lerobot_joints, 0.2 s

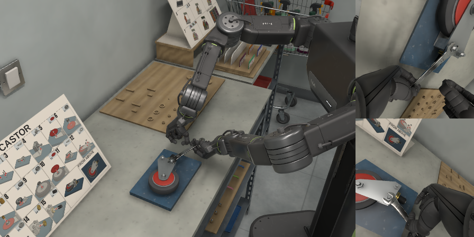R joints 96 11 -118 76 83 -70 113, 575 -30 87, -20 25 -95, 70 -64 -31, 11, tips 14 23 91, 14 56 91, 5 36 62, -8 34 55, -18 33 50. L joints 86 22 -126 102 -3 -24 -84, 522 -63 66, 56 -83 0, -1 0 100, 0, tips 14 -44 101, 19 -48 105, 5 -39 103, -9 -36 47, -18 -35 43. Torso joints 771. Base. Camera 709 924 938, -10 -79 -61, -99 13 0
{"right_j1.pos": 96.1, "right_j2.pos": 10.5, "right_j3.pos": -117.8, "right_j4.pos": 76.3, "right_j5.pos": 82.8, "right_j6.pos": -69.7, "right_j7.pos": 113.2, "right_grip.pos": 14, "right_thumb_x.pos": 14.2, "right_thumb_y.pos": 22.5, "right_thumb_z.pos": 90.5, "right_index_x.pos": 14.3, "right_index_y.pos": 56.2, "right_index_z.pos": 91.3, "right_middle_x.pos": 4.8, "right_middle_y.pos": 36.0, "right_middle_z.pos": 62.3, "right_ring_x.pos": -8.1, "right_ring_y.pos": 33.9, "right_ring_z.pos": 55.4, "right_little_x.pos": -18.0, "right_little_y.pos": 32.9, "right_little_z.pos": 49.9, "left_j1.pos": 85.7, "left_j2.pos": 22.3, "left_j3.pos": -126.2, "left_j4.pos": 101.8, "left_j5.pos": -2.5, "left_j6.pos": -24.2, "left_j7.pos": -83.9, "left_grip.pos": 0, "left_thumb_x.pos": 14.1, "left_thumb_y.pos": -43.8, "left_thumb_z.pos": 101.0, "left_index_x.pos": 19.3, "left_index_y.pos": -47.8, "left_index_z.pos": 104.7, "left_middle_x.pos": 4.9, "left_middle_y.pos": -39.5, "left_middle_z.pos": 102.9, "left_ring_x.pos": -8.9, "left_ring_y.pos": -36.0, "left_ring_z.pos": 46.7, "left_little_x.pos": -18.3, "left_little_y.pos": -34.9, "left_little_z.pos": 42.8, "t1.pos": 770.6, "forward.pos": 0.0, "left.pos": 0.0, "turn_left.pos": 0.0}

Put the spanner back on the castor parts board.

{"right_j1.pos": 96.1, "right_j2.pos": 10.4, "right_j3.pos": -117.8, "right_j4.pos": 76.3, "right_j5.pos": 82.8, "right_j6.pos": -69.8, "right_j7.pos": 113.3, "right_grip.pos": 14, "right_thumb_x.pos": 14.2, "right_thumb_y.pos": 22.4, "right_thumb_z.pos": 90.5, "right_index_x.pos": 13.9, "right_index_y.pos": 56.0, "right_index_z.pos": 91.2, "right_middle_x.pos": 4.7, "right_middle_y.pos": 36.1, "right_middle_z.pos": 62.5, "right_ring_x.pos": -8.1, "right_ring_y.pos": 33.9, "right_ring_z.pos": 54.9, "right_little_x.pos": -17.8, "right_little_y.pos": 32.9, "right_little_z.pos": 49.9, "left_j1.pos": 85.6, "left_j2.pos": 23.3, "left_j3.pos": -126.2, "left_j4.pos": 102.0, "left_j5.pos": -3.4, "left_j6.pos": -22.3, "left_j7.pos": -84.1, "left_grip.pos": 0, "left_thumb_x.pos": 16.6, "left_thumb_y.pos": -61.4, "left_thumb_z.pos": 90.8, "left_index_x.pos": 17.1, "left_index_y.pos": -36.2, "left_index_z.pos": 99.4, "left_middle_x.pos": 4.0, "left_middle_y.pos": -31.3, "left_middle_z.pos": 98.0, "left_ring_x.pos": -8.6, "left_ring_y.pos": -35.9, "left_ring_z.pos": 46.8, "left_little_x.pos": -17.9, "left_little_y.pos": -34.9, "left_little_z.pos": 42.8, "t1.pos": 770.6, "forward.pos": 0.0, "left.pos": 0.0, "turn_left.pos": 0.0}
